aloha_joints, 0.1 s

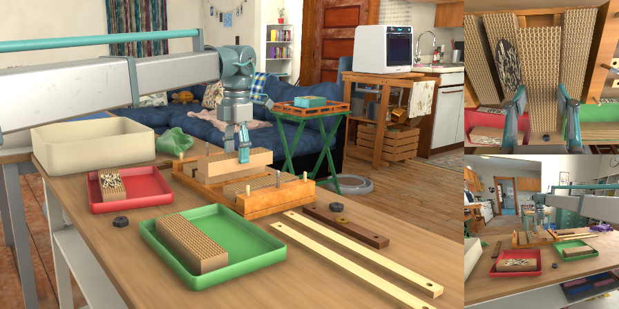R joints -20 93 209 209 0 -93 20, 876 296 906, 0 0 -100, 0 -100 0, 51. Torso joints 591. Camera 332 -503 1179, 53 80 -27, 83 -55 0
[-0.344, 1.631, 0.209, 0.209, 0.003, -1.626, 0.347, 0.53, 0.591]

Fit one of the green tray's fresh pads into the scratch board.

[-0.335, 1.611, 0.220, 0.220, 0.003, -1.607, 0.337, 0.50, 0.591]
